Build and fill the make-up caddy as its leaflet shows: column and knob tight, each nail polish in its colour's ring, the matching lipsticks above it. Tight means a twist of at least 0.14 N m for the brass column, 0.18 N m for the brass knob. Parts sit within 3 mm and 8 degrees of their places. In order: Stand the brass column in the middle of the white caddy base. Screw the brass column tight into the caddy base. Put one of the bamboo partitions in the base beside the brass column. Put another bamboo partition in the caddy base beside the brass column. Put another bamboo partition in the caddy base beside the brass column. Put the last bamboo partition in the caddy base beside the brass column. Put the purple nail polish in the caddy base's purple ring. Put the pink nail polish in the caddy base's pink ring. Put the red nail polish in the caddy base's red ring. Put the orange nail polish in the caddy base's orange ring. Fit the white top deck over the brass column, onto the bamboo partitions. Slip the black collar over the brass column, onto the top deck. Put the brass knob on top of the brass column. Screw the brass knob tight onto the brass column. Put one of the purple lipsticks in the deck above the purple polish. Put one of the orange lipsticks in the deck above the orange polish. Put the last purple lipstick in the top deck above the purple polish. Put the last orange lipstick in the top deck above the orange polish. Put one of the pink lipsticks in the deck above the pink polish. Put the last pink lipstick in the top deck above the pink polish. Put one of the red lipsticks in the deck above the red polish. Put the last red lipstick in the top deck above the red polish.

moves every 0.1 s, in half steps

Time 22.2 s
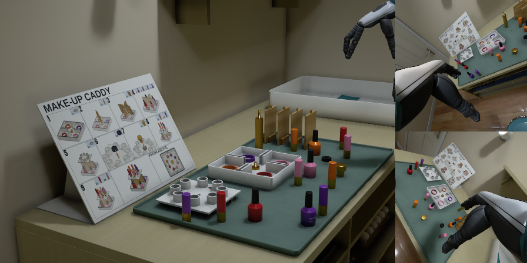C517 R614566616500600500403500523096t515488623i521606624m504606625e710508608 L615575522500600500597500477096t515512623i521394624m504394625e652530444

hold
R500498500
Re501506504 L500498500e499510501
Re503512506 L500500500e499518501
R500502500e503512506 Le499520501
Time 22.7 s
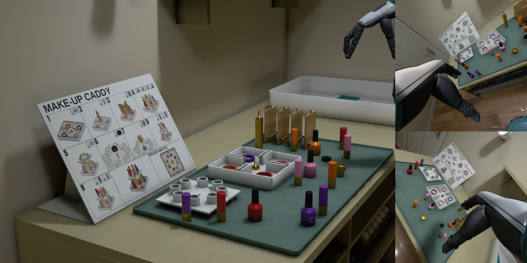C517 R614566616500600500403500523096t515488623i521606624m504606625e710509608 L615575522500600500597500477096t515512623i521394624m504394625e652532444

Re501506504
hold
hold
hold
hold
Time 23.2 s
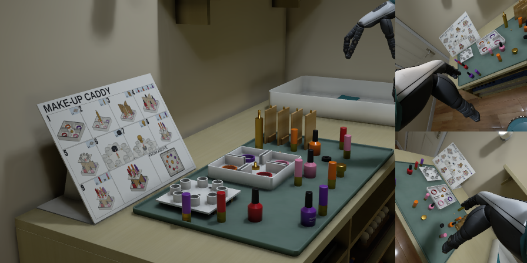C517 R614566616500600500403500523096t515488623i521606624m504606625e710510609 L615575522500600500597500477096t515512623i521394624m504394625e652533444

Le485498498
Le465494494
Le451492494
Le455490495
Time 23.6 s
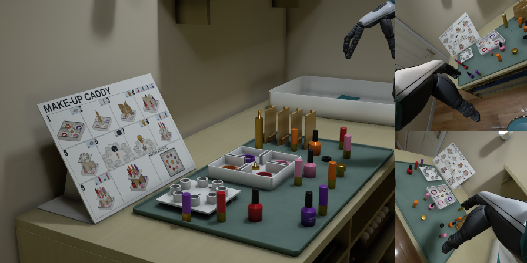C517 R614566616500600500403500523096t515488623i521606624m504606625e710510609 L615575522500600500597500477096t515512623i521394624m504394625e646532443

hold
hold
hold
hold
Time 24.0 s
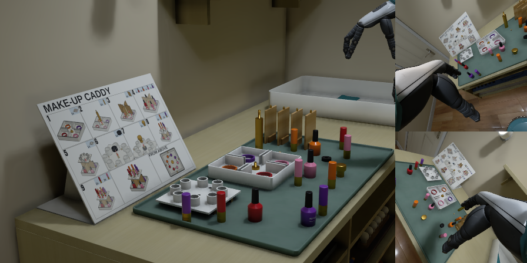C517 R614566616500600500403500523096t515488623i521606624m504606625e710510609 L615575522500600500597500477096t515512623i521394624m504394625e643532443

hold
B501500499
B507497495
B517493487
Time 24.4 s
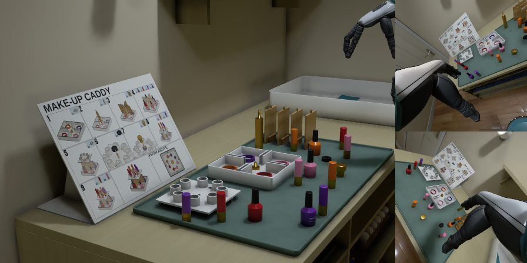C517 R614566617500600500403500524096t515488623i521606624m504606625e710510609 L614574524500600500597500476096t515512623i521394624m504394625e641532444

B528488478
B538483470
B546479464
B552476459
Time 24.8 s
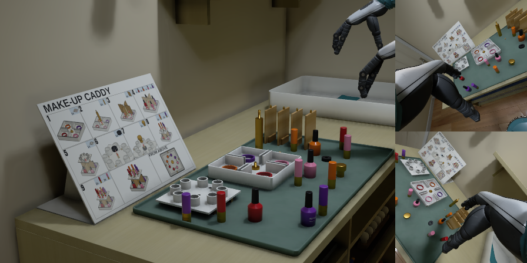C517 R611566636500600500406500534096t515488623i521606624m504606625e706510617 L601575543500600500594500466096t515512623i521394624m504394625e623532458

B556474455
B557474454
B556474455
B553475458
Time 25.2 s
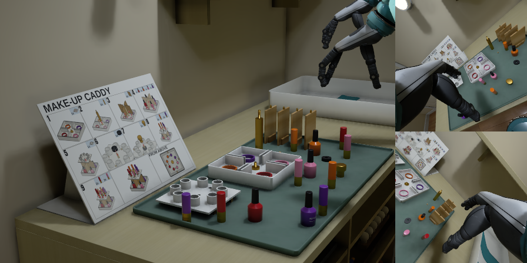C517 R609566662500600500412500547096t515488623i521606624m504606625e701510630 L586575572500600500588500453096t515512623i521394624m504394625e597532485

B548478462
B540482467
B532486474
B522490483
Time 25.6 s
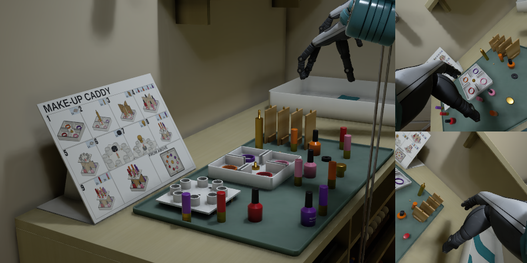C517 R610567680500600500416500555096t515488623i521606624m504606625e699510641 L579575593500600500584500445096t515512623i521394624m504394625e580532507

B511495492
hold
hold
hold
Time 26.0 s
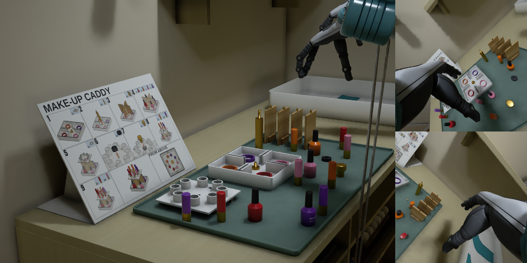C517 R611566681500600500417500555096t515488623i521606624m504606625e698510642 L579574594500600500583500445096t515512623i521394624m504394625e578532510

hold
hold
hold
hold
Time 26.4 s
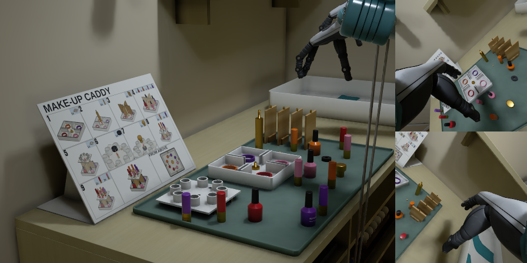C517 R611567682500600500417500555096t515488623i521606624m504606625e698510642 L579575594500600500583500445096t515512623i521394624m504394625e578532510

hold
hold
Li501500500
Li502500500m501500500
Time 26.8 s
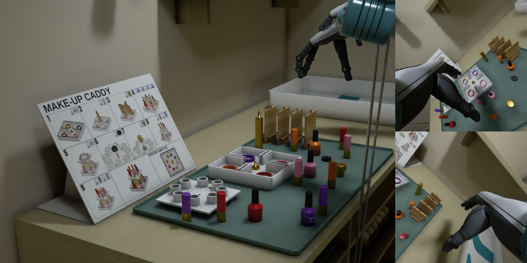C517 R611566682500600500417500555096t515488623i521606624m504606625e698510642 L579575594500600500583500445096t515512623i521394624m504394625e578532510

Lm502500500
hold
Li501500500
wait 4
Ri501500500
Ri502500500m501500500
Rm502500500
Rm502500500
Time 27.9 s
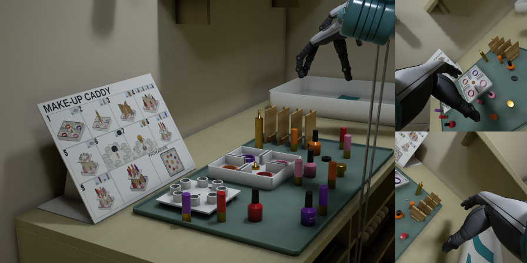C517 R611566682500600500417500555096t515488623i523605624m506606625e698510642 L579575594500600500583500445096t515512623i524395624m506394625e578532510

hold
Ri501500500
hold
Ri501498501 Li500502501
R487506495500496500500t500505501i500491501m500494500 L490502493500504500500t500495501i500509501m500506500
R465514489500492500500t500511501i500486501m500488500 L478502479500510500500t500489501i500514501m500512500
R431528479500486500500t500511501i500488500m500488500 L453506459500518500500t500489501i500512500m500512500
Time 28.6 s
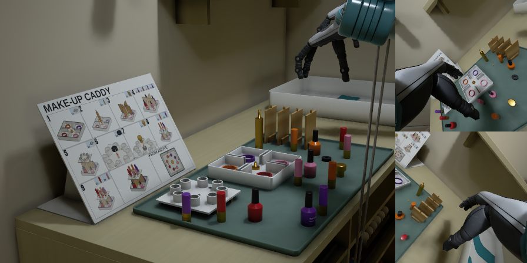C517 R609567681500600500416500554096t515491624i524599626m506603625e696511643 L578575593500600500582500443095t515509624i524401626m506397625e576531507

R398542466500478500500t500513500i500490500m500488500 L427512436500528500500t500487500i500510499m500512500
R380548459500472500500t500512500i500489500m500488500 L409514423500534500500t500488500i500511500m500512500e410460398
R373550457500470500500t500512500i500488500m500488500 L405512419500536500500t500488500i500512500m500512500e408442395
R374552458501470501500t500512500i500489500m500488500 L407514417501536499500t500488500i500513500m500512500e419430398
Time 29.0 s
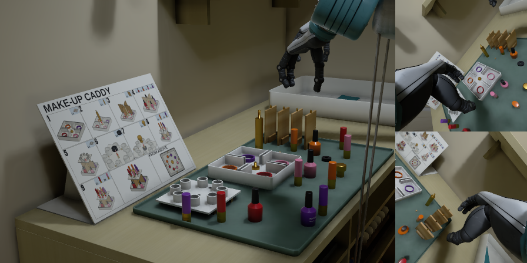C517 R584578672501600500407501536061t515508624i524582626m506585625e674520643 L560577576499600500565500424060t515492624i524418625m506415625e559523486

R374552458500472503500t500510500i500495500m500494500 L407514417501536499500t500489500i500510500m500512500e429422405
R376550457500472503500t500503500i500496500m500495500 L407514417499538499500t500490500i500505500m500507500
R376550457501472501500t500503500m500496500 L407514417499538499500t500497500i500503500m500505500
R397544465501476501500i500497500m500498500 L408514419500536500500t500497500m500503500
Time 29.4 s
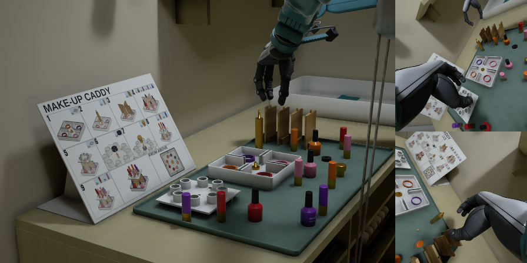C517 R557589663500600500401500515046t515516624i524576626m506577625e646521640 L540581558500600499541500409039t515481624i524427625m506426625e545506468

R426530476500482500500t501511499i499494499m500495499 L410514420501536499500t500501500m500501500
R459518486500490500500t500501500i500499500m500499500 L426510435501530499500t500493499i500504499m500504499
R485506495i500502500 L446504457500520500500t500498500i500501500m500501500
Rt499496500 L473502476500510500500t500494499i500502500m500503499
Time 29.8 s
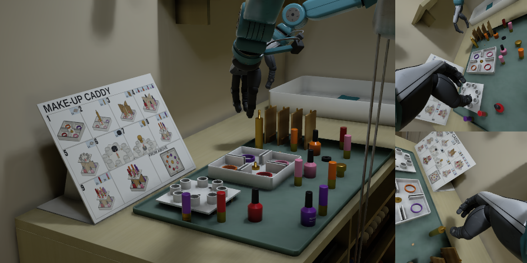C517 R546594659501600500400501506039t515520624i524573625m506575625e632518638 L524583544500600500521500402032t515477624i524430625m506429625e537491464

L489500491t500501500i500498500m500499500
hold
hold
hold
hold
